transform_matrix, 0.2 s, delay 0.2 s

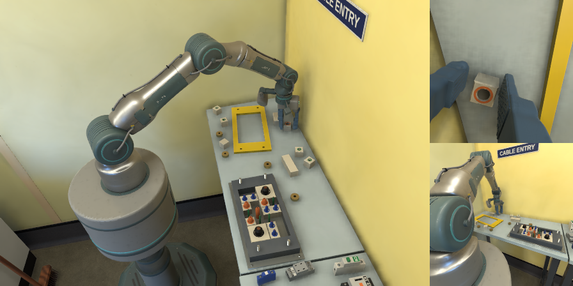R 723 22 33, 0 0 -100, -75 67 0, 41. Base. Camera 40 -889 973, 27 69 -67, 89 -45 -11
matrix: -0.666 -0.746 0.002 0.723 -0.746 0.666 0.001 0.022 -0.002 -0.001 -1.000 0.033; gripper: 0.041
base: 0.000 0.000 0.000

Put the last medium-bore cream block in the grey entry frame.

matrix: -0.666 -0.746 0.004 0.725 -0.746 0.666 0.000 0.019 -0.003 -0.003 -1.000 0.029
